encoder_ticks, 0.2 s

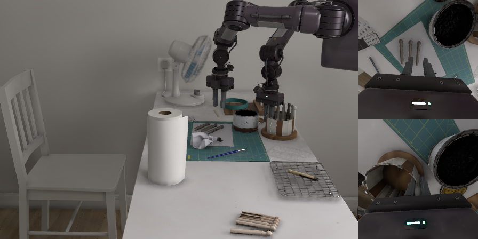R joints 88 7 -121 98 -59 -6 95, 373 -1 55, 0 0 -100, 99 -10 0, 12. L joints 93 18 -117 74 -65 10 55, 551 113 116, 0 0 -100, -100 4 0, 26. Torso joints 759. Base. Camera -503 1811 687, 57 -76 -31, -80 -60 0
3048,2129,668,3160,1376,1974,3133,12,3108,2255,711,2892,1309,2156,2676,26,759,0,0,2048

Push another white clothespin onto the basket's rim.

3048,2131,668,3164,1380,1970,3134,27,3108,2257,712,2895,1309,2155,2678,26,760,0,0,2048
